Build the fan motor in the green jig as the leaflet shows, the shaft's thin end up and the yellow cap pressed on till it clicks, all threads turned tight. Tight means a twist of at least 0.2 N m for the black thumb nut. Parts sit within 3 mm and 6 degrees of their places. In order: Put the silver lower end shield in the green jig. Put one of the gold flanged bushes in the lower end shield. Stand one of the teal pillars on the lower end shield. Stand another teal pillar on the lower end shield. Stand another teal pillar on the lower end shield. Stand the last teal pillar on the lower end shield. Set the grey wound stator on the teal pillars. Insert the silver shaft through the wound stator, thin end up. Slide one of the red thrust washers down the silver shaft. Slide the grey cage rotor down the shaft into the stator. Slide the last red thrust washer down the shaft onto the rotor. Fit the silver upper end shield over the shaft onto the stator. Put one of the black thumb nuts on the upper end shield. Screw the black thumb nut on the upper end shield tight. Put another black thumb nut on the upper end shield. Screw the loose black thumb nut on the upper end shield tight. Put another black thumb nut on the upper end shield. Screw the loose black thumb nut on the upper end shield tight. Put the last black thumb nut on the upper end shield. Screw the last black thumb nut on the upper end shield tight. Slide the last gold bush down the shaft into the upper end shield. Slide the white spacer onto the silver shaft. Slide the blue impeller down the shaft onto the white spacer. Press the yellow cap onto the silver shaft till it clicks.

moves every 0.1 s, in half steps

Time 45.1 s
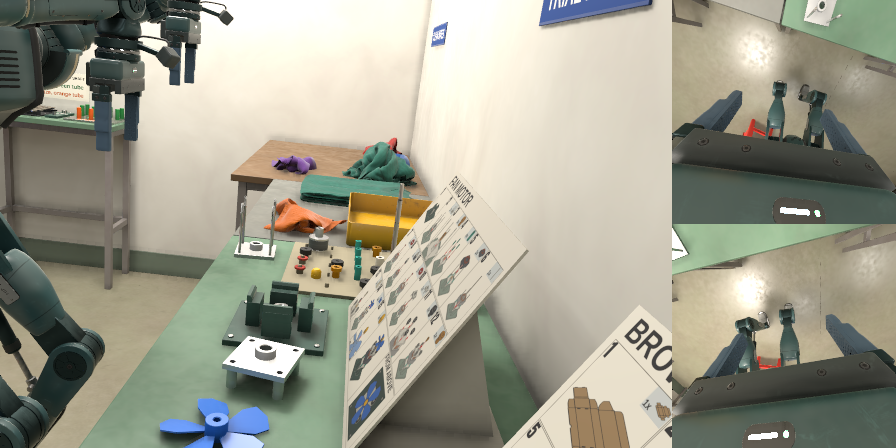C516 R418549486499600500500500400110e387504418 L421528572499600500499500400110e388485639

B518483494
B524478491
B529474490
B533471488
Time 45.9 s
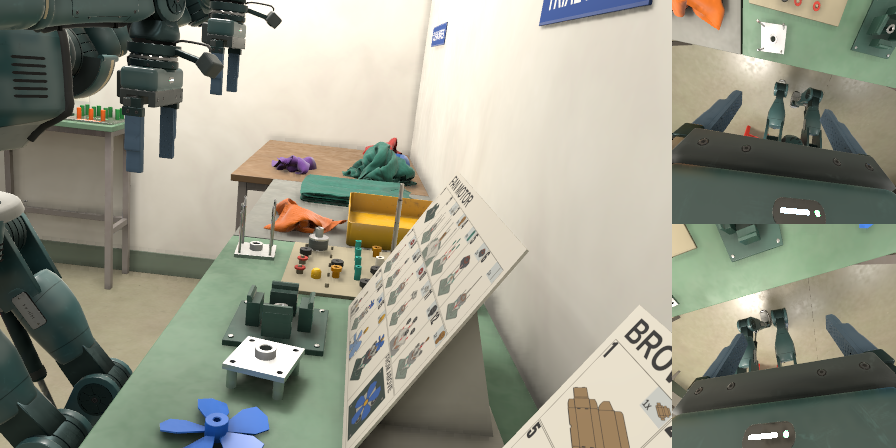C516 R440550457499600500493500400110e405504390 L448528542499600500492500400110e420485611

B541462485
B540463485
B539465486
B536468487
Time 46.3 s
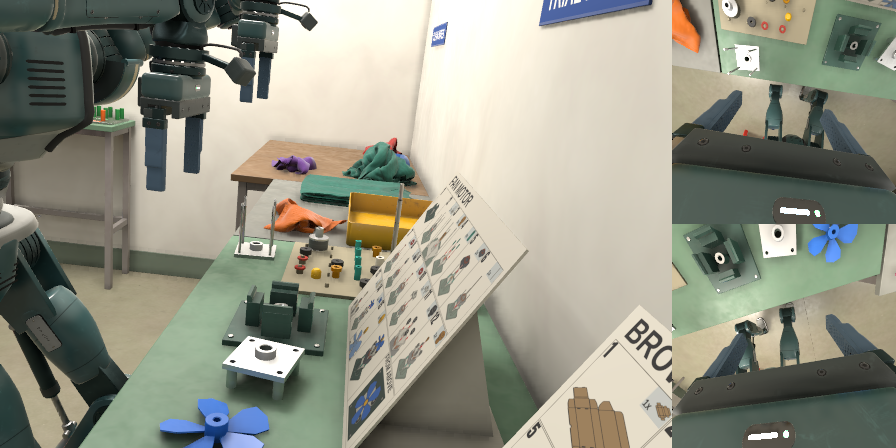C516 R455550433499600500488500401110e416504371 L467528518499600500487500401110e440485590

B532471488
B528475490
B523479492
B518484494
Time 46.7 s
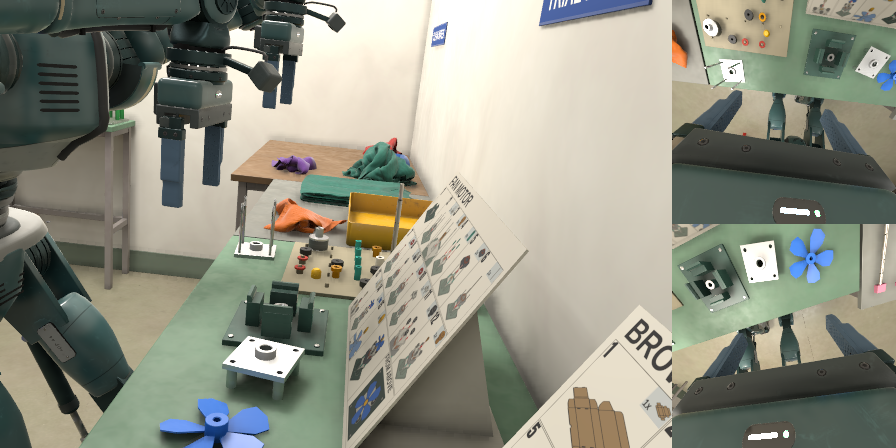C516 R463550419499600500486500401110e423504357 L478528503499600500485500401110e454485575

B512489496
hold
hold
hold
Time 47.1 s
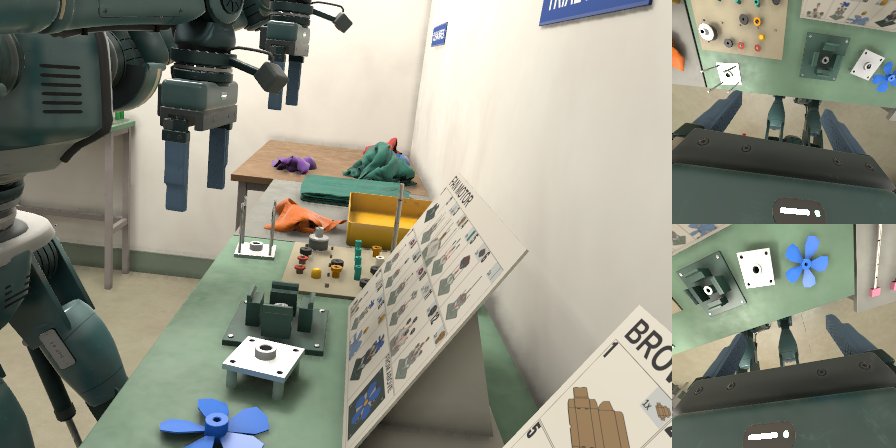C516 R464550417499600500485500401110e425504353 L480528501499600500484500401110e458485572

hold
hold
hold
hold
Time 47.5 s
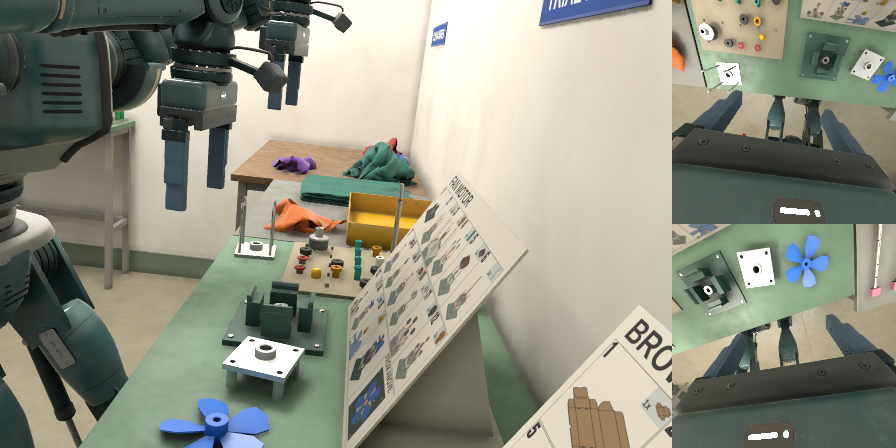C516 R464550416499600500485500401110e424504353 L480528501499600500484500401110e457485572

R496514487500500500460 L495512515500492500500
R493530470500500500460 L492526535500484500500
R486544451500500500460 L487538557500474500500
R483554434500500500460 L484544570500468500500
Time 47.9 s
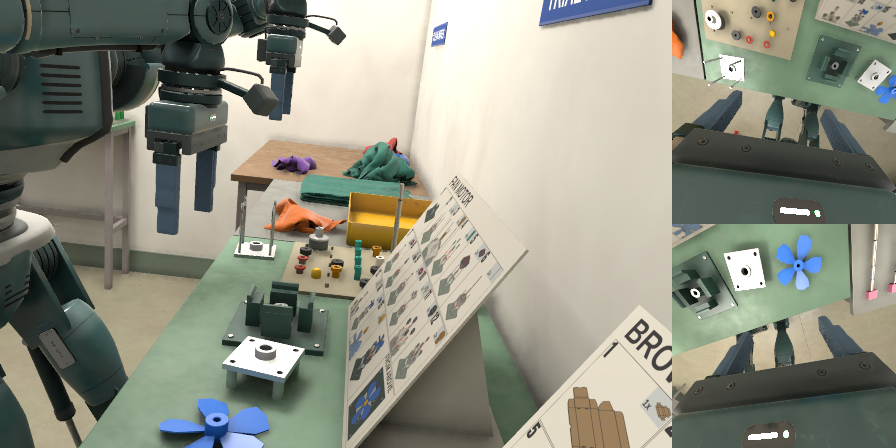C516 R462557409499600500485500401087e419507350 L478534510499600500498500400110e454489578

R478560423500500500460 L481546580500464500500
R478562423500500500461 L480544584500464500500
R481566430 L480544584500464500500e437542563
R484574440 L482544584500464500500
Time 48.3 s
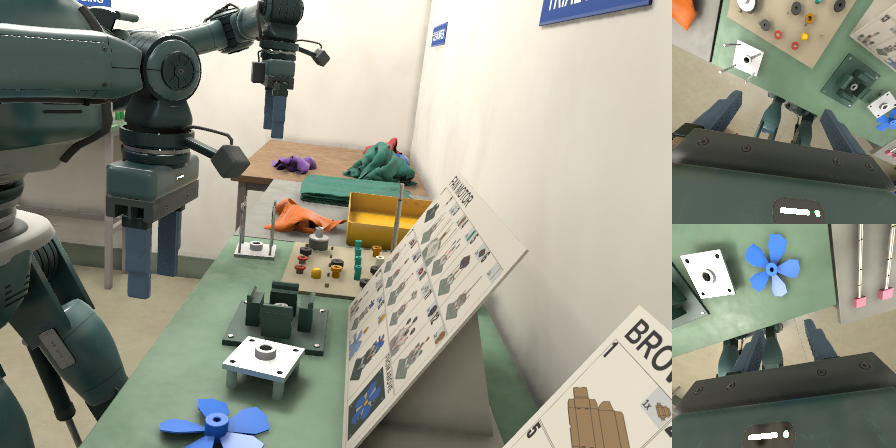C516 R459569395499600501485501401055e404515343 L474543525500600500522500402110e442498593

R489572458500498498500 L482544582500464500500
R492564474 L481548580502464502500
R496548487 L481554578502464502500
R499532496 L484560572502464500500
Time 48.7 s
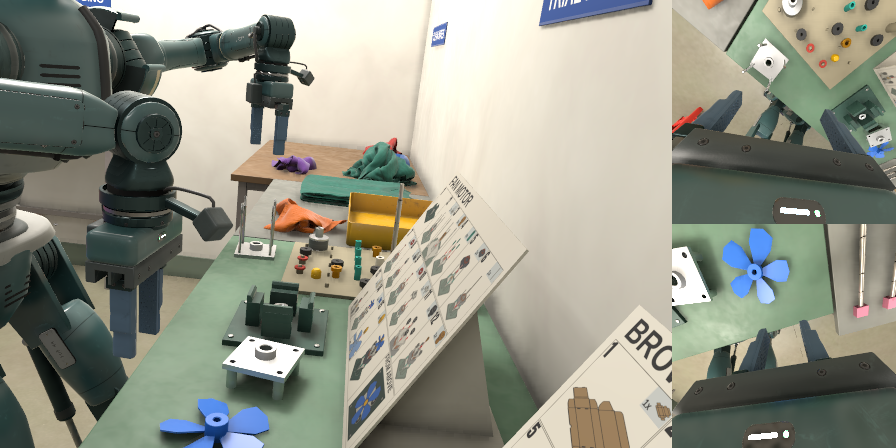C516 R457582388500600501486501401043e398519341 L470553542499600500547500412110e427510603

R500514500 L486570562500464500500
L490576551500466500500
L492576535502468500500
L497568520502474500500
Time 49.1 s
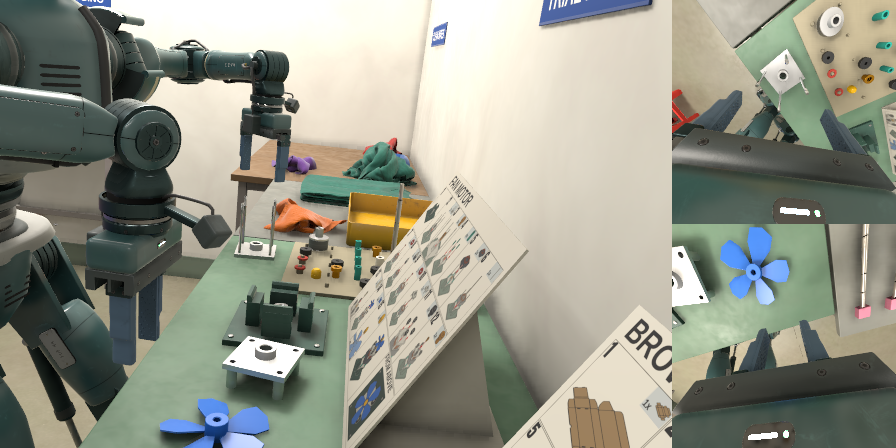C516 R457584388500600501486501401043e398519341 L468571554499600500570501428110e415519607

L499550506500484500500
L500534502
L500516500500500498500
hold
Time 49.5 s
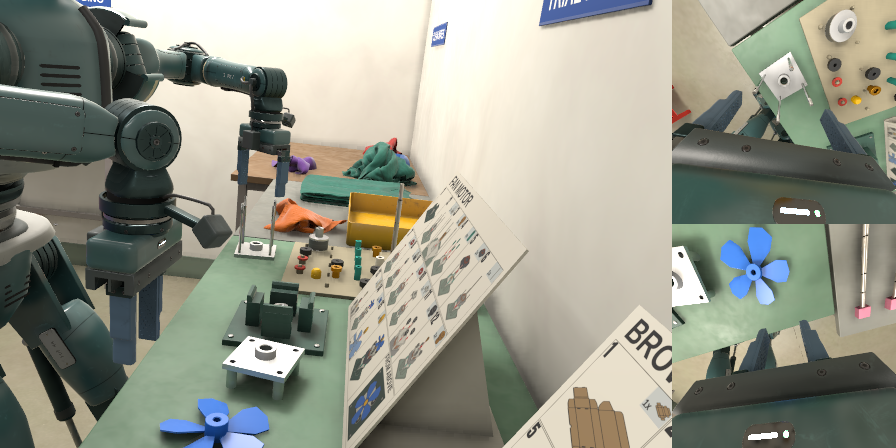C516 R457584388500600501486501401043e398519341 L468577554500600500573500431110e414520607

hold
hold
L500500500
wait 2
L500516500
L500534500
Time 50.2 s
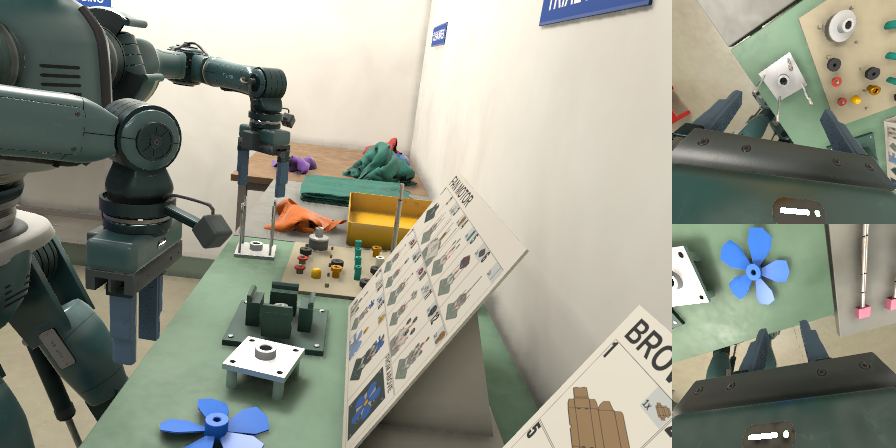C516 R457584388500600501486501401043e398519341 L468578554500600500573500431110e414520607

L500548500
L500554500
L500556500
L500552500
